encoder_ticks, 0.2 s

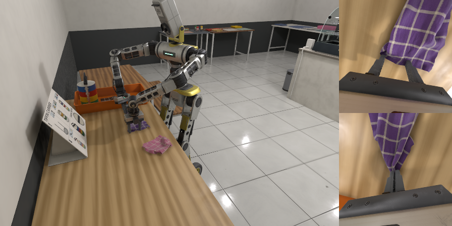R joints 81 39 -111 96 86 -52 -33, 438 -126 27, 3 25 -97, 100 0 3, 2. L joints 78 15 -109 56 100 -63 -70, 534 94 14, -4 -11 -99, -94 33 0, 57. Torso joints 450. Base. Camera 1225 1047 760, -64 -60 -48, -68 73 0
2964,2489,789,3138,3028,1461,1672,2,2941,2216,809,2686,3186,1327,1251,57,450,0,0,2048

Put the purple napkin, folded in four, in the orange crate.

2965,2490,789,3138,3028,1461,1672,4,2930,2170,820,2596,3215,1262,1207,53,450,0,0,2048
